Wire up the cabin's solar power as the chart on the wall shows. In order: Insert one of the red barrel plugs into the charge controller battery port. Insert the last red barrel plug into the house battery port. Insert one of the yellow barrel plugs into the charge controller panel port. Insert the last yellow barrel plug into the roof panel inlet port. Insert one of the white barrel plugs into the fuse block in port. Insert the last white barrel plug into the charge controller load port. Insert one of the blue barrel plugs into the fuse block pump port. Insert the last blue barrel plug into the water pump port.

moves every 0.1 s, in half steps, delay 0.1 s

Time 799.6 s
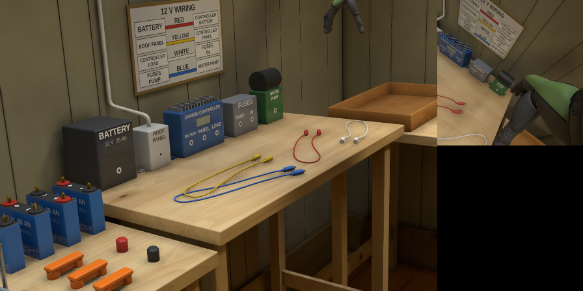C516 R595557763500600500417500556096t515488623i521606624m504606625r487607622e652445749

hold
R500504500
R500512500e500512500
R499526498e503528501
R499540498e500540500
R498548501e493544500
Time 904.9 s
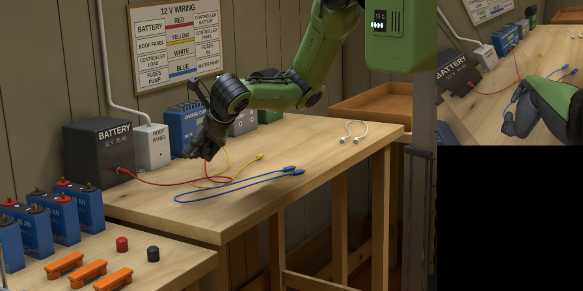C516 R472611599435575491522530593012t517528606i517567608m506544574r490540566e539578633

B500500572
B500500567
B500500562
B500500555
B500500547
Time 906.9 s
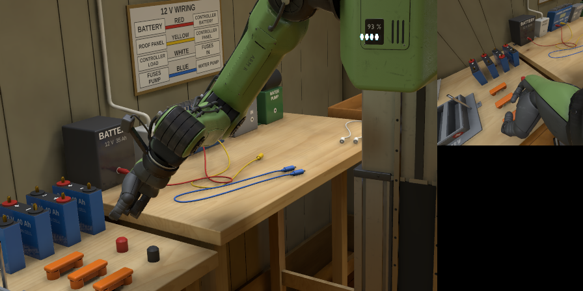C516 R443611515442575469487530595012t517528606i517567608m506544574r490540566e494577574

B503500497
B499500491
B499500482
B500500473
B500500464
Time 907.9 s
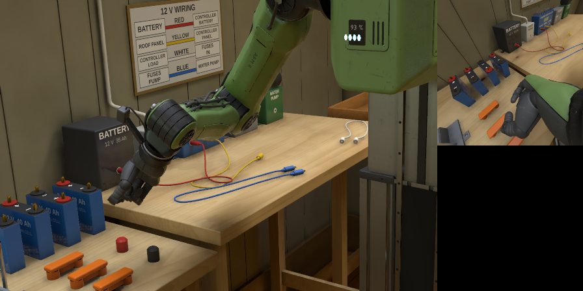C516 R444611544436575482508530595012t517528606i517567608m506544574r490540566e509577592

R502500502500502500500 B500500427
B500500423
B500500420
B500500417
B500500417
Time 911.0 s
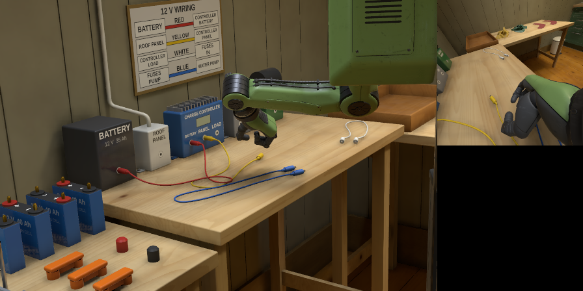C516 R515619666476579557597520513012t517528606i517567608m506544574r490540566e569580621

R495520558491538489500
R496516544489536492500
R495514534486536492500
R496514522481536492500
R496512509478536489500
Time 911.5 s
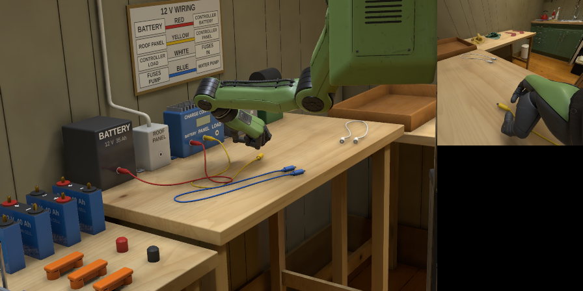C516 R515624680504586552597509476012t517528606i517567608m506544574r490540566e546574623

R496506495475534490500
R497500480473532490500
R497496470474528491500
R497492466476522492500
R506488475475512494500
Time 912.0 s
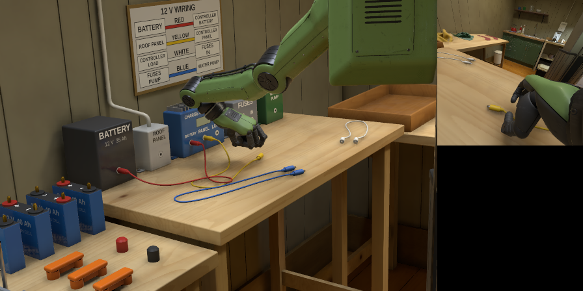C516 R514625675524593526586492449012t517528606i517567608m506544574r490540566e525560625

R511486485475504497500
R513498495478494499500
R511510498483488503500
R506512499492490501500
R501504498497496500500
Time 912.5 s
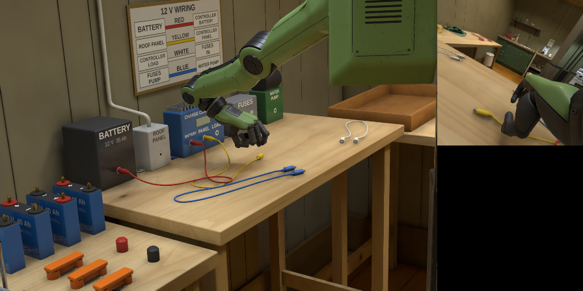C516 R517625671525597509587482453012t517528606i517567608m506544574r490540566e523555626

hold
R500500500
R502502504502498501500
R511514523506492505500
R520528544514486508500
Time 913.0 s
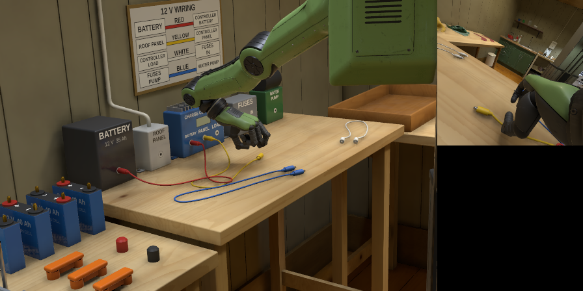C516 R517626672524597509588483455012t517528606i517567608m506544574r490540566e524556626

R523540551517482510500
R521544547516482512500
R512540528513488509500
R502530511507494507500
R499516502
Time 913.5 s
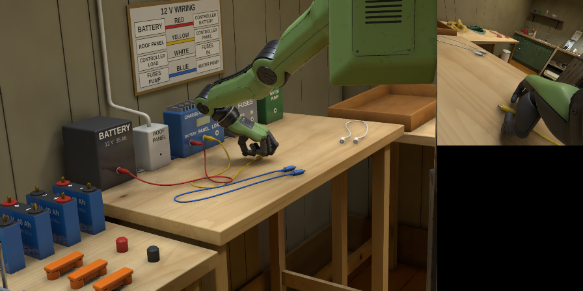C516 R521636683514596524594496466012t517528606i517567608m506544574r490540566e530561627

R500504500
Rt500498501
Rt500503501i501495500
Rt500504501
Ri500495500
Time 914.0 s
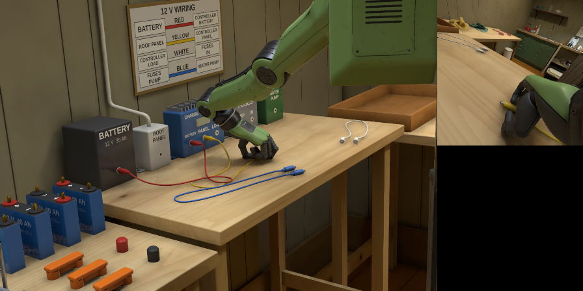C516 R521637683512596525594497466008t518530606i518563608m506544574r490540566e529561627

Ri500495500
Ri501495500
Rt500502501i501494500
Rt500501500i500499499
Rt501509496i502491494m500500499r500500499
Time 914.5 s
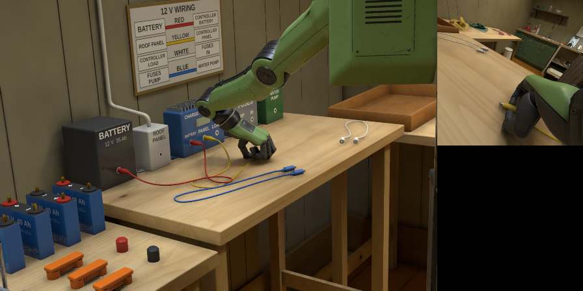C516 R521637683512596525594497466004t518532606i519557609m507544574r490540566e529561627

Rt502519489i504483487m500500497r500500497
Rt503525484i505477482
Rt503523486i504479484m500500497r500500497
Rt503524485i505477484m500500497r500500497
Rt502521488i504480487m500500497
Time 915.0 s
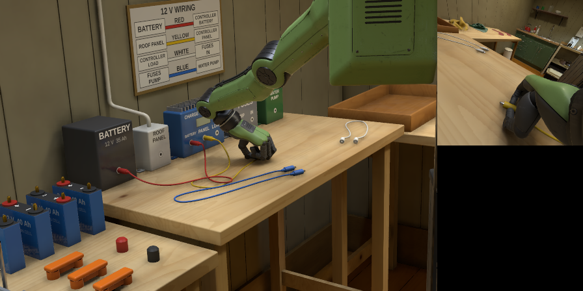C516 R521637683512596525594497466000t518535605i519556607m507544569r490541562e529561627

Rt502516491i504483490m500500497r500500497
Rt502517490m500500497
R500498500t503521487i505480486m500500497r500501497
R500482500500500497500t503523485i505478484m500500497
R497464500500500493500r500501498
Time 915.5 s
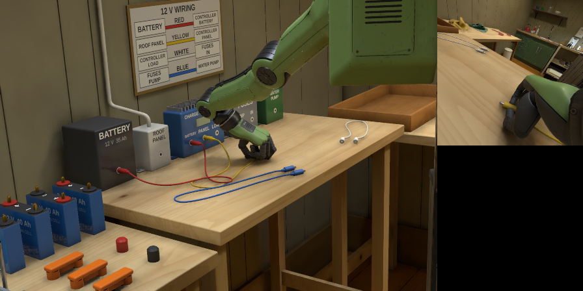C516 R521636683513596524594496466000t518535605i519556607m507544565r490541557e530561627

R494458501500494493500t502519489i504481488m500501498r500501498
R493460500501486496500t501514492i503485491m500501497r500501498
R487464501504476498500t501511494i502488493m500501498
R482464502504466501500t502512493i503487492r500501499
R477462501502454504500m500500501r500501500
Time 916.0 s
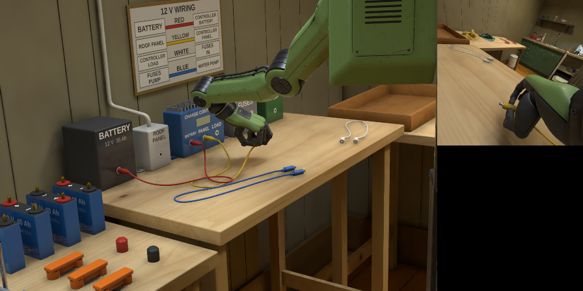C516 R518625684512595529598493483001t517535606i520556608m507545561r490543555e540568627

R470460503501446506500
R468462504501446506500t501511494i502488494
R465464504499450504500t501514492i503486492
R467470505499460504500t501511494i501488493
R470474503498472503500
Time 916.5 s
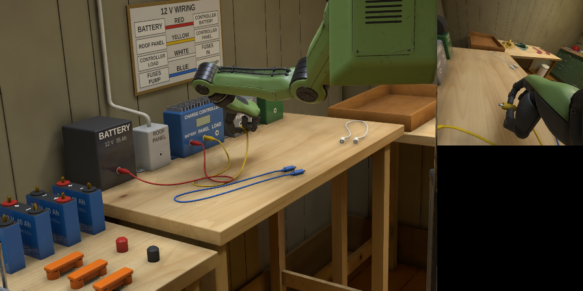C516 R509616685494595530596498528001t517535606i519556608m507545562r490543555e552571628

R482484502499486502500
hold
hold
hold
B500500505
B500500519
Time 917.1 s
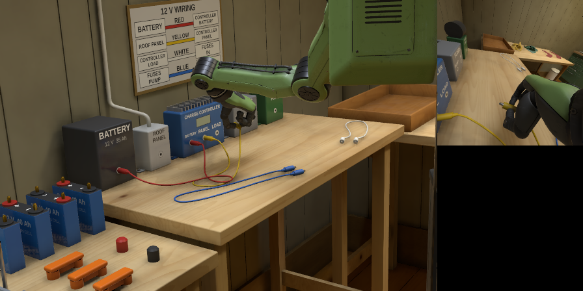C516 R506614685491595529594498534001t517534606i519556608m507545562r490543555e552571628

R498500499 B500500537
R497500498 B500500551
B500500555
B500500548
B500500533
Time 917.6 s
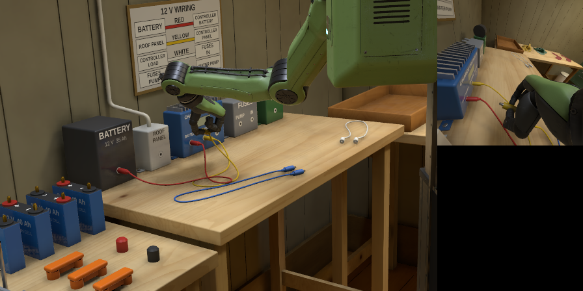C516 R480614671486595527587498549001t517534606i519556608m507545562r490543555e534571622

hold
R503500503
R501500501
hold
hold
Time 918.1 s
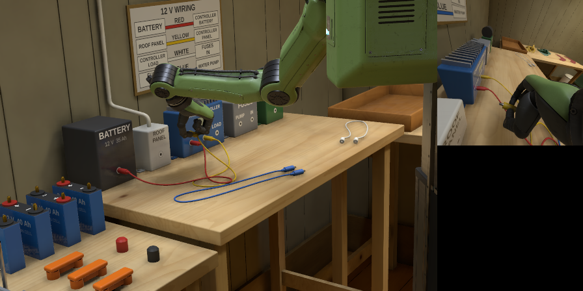C516 R477614669486595527586498551001t517534606i519556608m507545562r490543555e532571621

Rt502512493
hold
hold
R482518501496490501500
R463536502491478505500
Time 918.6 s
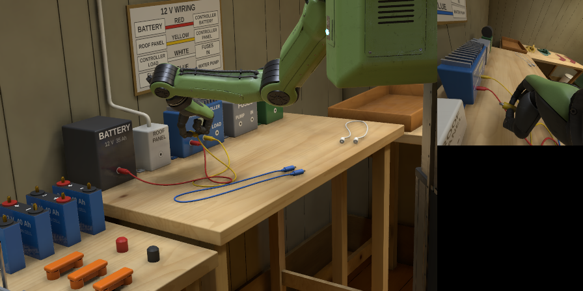C516 R475615669484596525585500553001t518534606i519556608m507545562r490543555e531571621

R449550504489464505500
R442554505489454505500t503514492i503486492
R449548504491460505500t503517490i503484490
R459538500494474505500t503519488i504482488
R476522501497488506500t503522486i505480486
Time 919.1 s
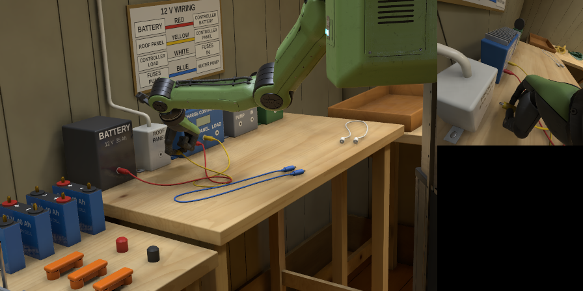C516 R463627669475596511565508576001t518535606i519556608m507545562r490543555e528572618

R492508500500496503500t504524483i505478483
Rt503523484i505478484
Rt502519488i504482488m500501499
R499498501t502515491i503485491m500501498r500501499
R491498505500496500500t501511494i502489494
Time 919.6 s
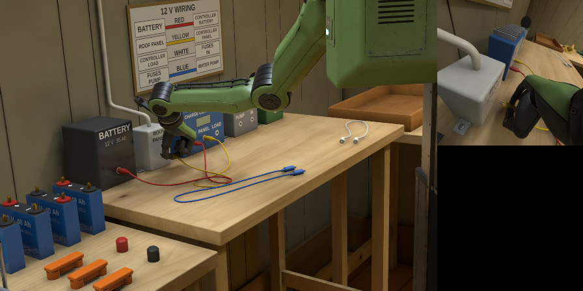C516 R461629669473596509562510578001t519535606i519556608m507546561r490544555e527573617

R486498508499492501500m500499500
R486498508m500499501r500499501
R490500507499498501500
R491500505
R491498505499500501500
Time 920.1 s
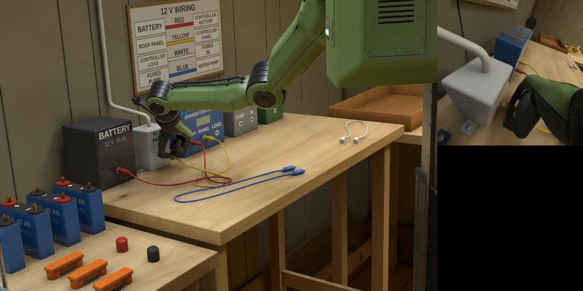C516 R458629671472596507559511580001t518535606i518557608m507545562r490543555e524571617

R489498505499500501500
R486498505t502514492i503486491m500500501
R487498504500500503500t503516490i504483489
Rt504519489i505481487
Rt504521487i505479485
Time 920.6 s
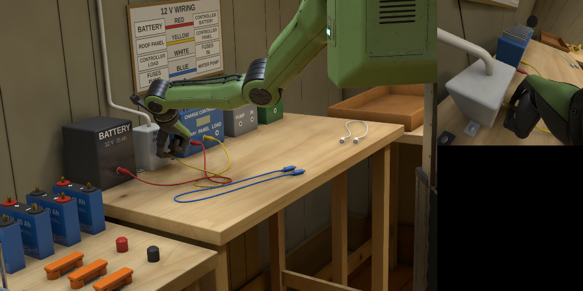C516 R457629672471596506559513580001t517535605i518557608m507545562r490543556e522570616

R491498503500498500500t505523485i506477483
Rt505524484i506476482
hold
Rt505524483
R484496507499500501500
R476496509497500503500
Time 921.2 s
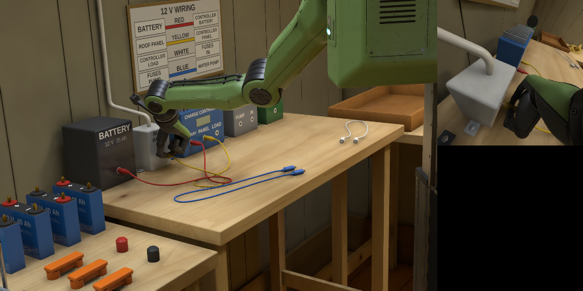C516 R457629672471596506559513580000t517535605i518556608m507545562r490543556e521569616

R469494510496498504500
R470494509496498504500t503523484i506476481
R471494508
hold
R486496505503498503500
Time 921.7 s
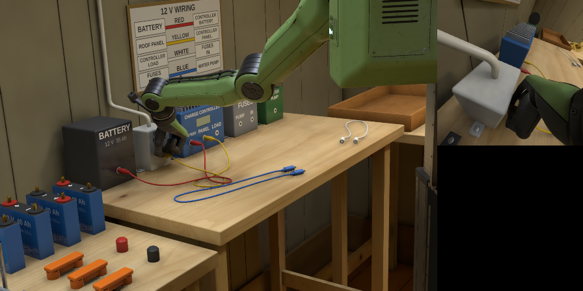C516 R454629673470595503559516579000t513537605i518558608m507545562r490543556e517567616

R493498501504496502500
R500498500504496499500
R504500499503498497500
R503500500
R501500499
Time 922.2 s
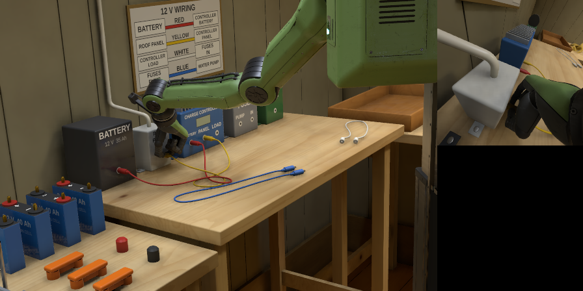C516 R455629673470595506559514580000t515536605i518557608m507545562r490543556e520569616

R501500499
hold
R501500501t504518490i505480487
Rt501506497i501492497
Rt500499500i500501500
Rt500498500i500502500
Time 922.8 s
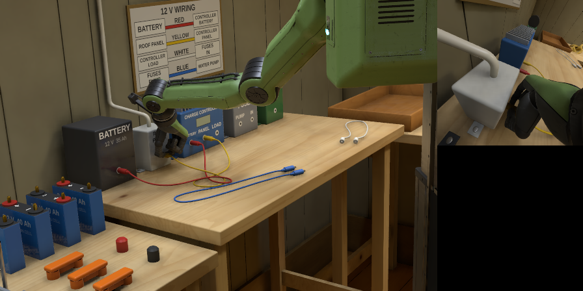C516 R455628673471595506558513580001t515535606i518558609m507545562r490543556e520569616

Rt500497500i500503499
R500502500t500496501i499503499
Rt501493502i499507499m500499505r500498504
R499500499t502493502i499505500m500499506r500499505
Rt502498500m500500506r500499505
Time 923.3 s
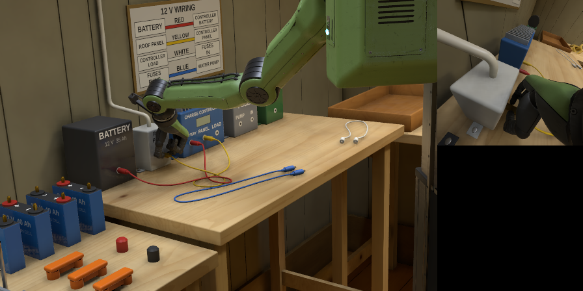C516 R455629673471595506559513580011t516528607i518564608m507544565r490542558e521569616

Rt501501499m500500506r500499506
R501496499t500501499i500501500m500500505
R509480495503502497500r500499504
R520460486507502496500m500500502
R533454471513498496500
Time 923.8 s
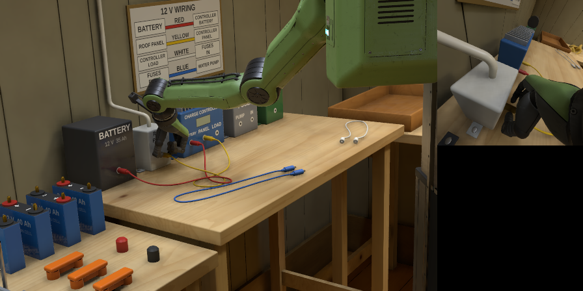C516 R456626672472596507559511580013t517527606i517567608m507544573r490540566e524570617

R547460453517490498500
R554470435518480502500
R562478423518470505500
R565486414516454502500
R568490406514436495500
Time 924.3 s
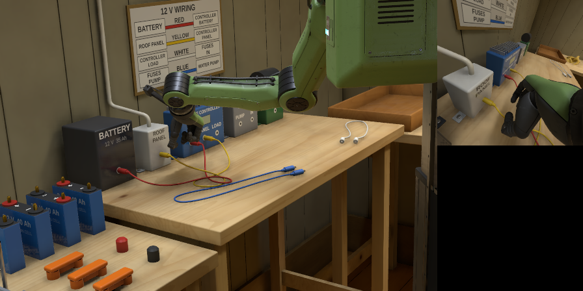C516 R470617657468593517544498590013t517527606i517567608m507544574r490540566e552575623

R565494406512424489500
R558496410510420482500
R554498414509420478500
R552500415508420476500
R555500410505418476500
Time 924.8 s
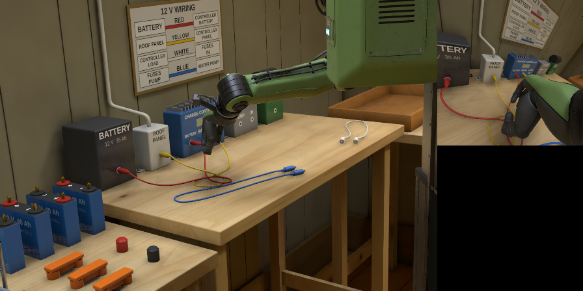C516 R487615634473596506475487596013t517527606i517567608m507544574r490540566e576559635

R561500404501420477500
R564500407494430479500
R561500413485442478500
R551502422482458481500
R540504438485474484500
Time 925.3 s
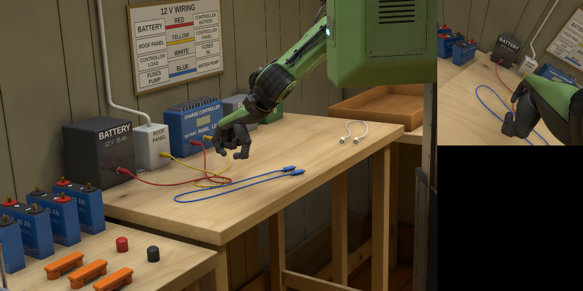C516 R503614610493599491422500563013t517527606i517567608m507544574r490540566e567529648

R527502461490486490500
R513500485
R503500497
hold
hold
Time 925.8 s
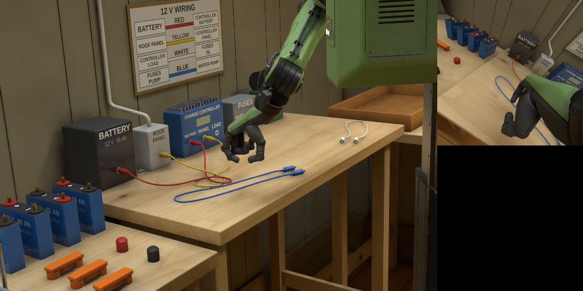C516 R508614603500599485417508556013t517527606i517567608m507544574r490540566e563525649

hold
hold
B500500505
B500500514
B500500526
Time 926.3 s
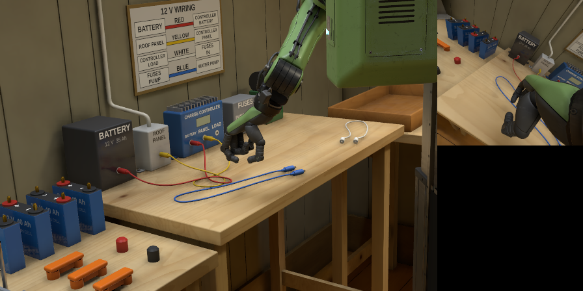C516 R507614602500599485416508554013t517527606i517567608m507544574r490540566e560524649

B500500536
B500500545
R499500498 B500500553
B500500561
B500500568
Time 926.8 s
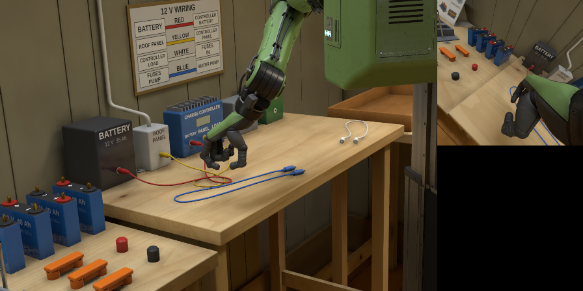C516 R494614588502599485408508539013t517527606i517567608m507544574r490540566e538524644

R498500497 B500500573
Re495496498 B500500576
Re503498501 B500500579
Re507498501 B500500581
Re507498502 B500500582
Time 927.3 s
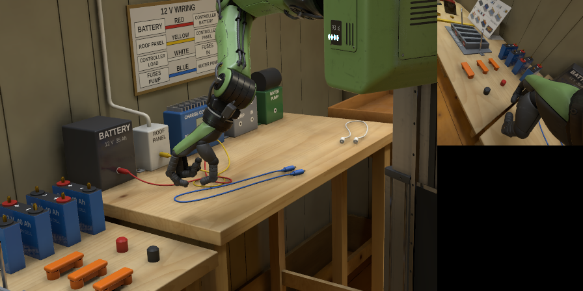C516 R478614561507599487401508511013t517527606i517567608m507544574r490540566e504524627

Re505498503 B500500580
Re505498503 B500500577
Re507498503 B500500573
Re506498503 B500500568
Re506498504 B500500561
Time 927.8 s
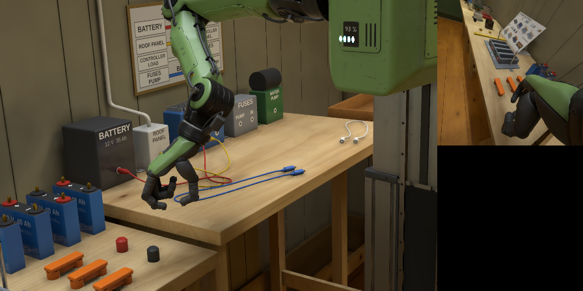C516 R471614532510599489402508483013t517527606i517567608m507544574r490540566e478524603

Re506500504 B500500553
Re506500504 B500500544
Re505500507 B500500535
Re507500507 B500500525
R502500502e507498507 B500500515
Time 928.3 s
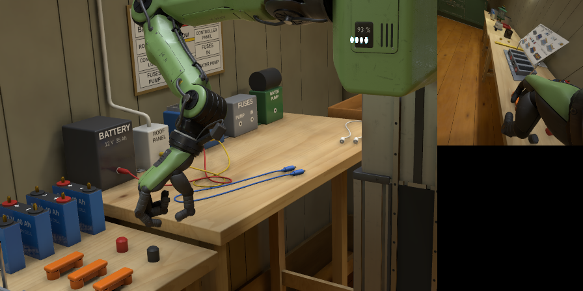C516 R471614516512599491406508468013t517527606i517567608m507544574r490540566e466524586

Re509500508 B499500505
B495500500
B489500499
B481500499
R502498502 B474500499
